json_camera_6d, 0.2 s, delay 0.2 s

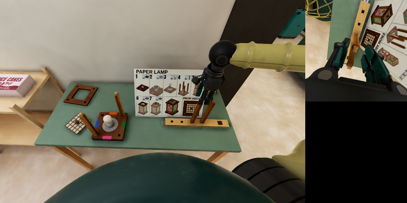R 239 -19 644, 0 62 78, 2 -78 62, 40. Base. Head -15 52. Camera 746, 0 -62 -78
{"arm": {"position": [0.239, -0.019, 0.644], "rotation": [-1.000, -0.020, 0.015, 0.025, -0.782, 0.623], "gripper": 0.040}, "base": [0.000, 0.000, 0.000], "head": [-0.257, 0.901]}

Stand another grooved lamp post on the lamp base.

{"arm": {"position": [0.239, 0.018, 0.688], "rotation": [-1.000, -0.020, 0.015, 0.025, -0.782, 0.623], "gripper": 0.040}, "base": [0.000, 0.000, 0.000], "head": [-0.257, 0.901]}
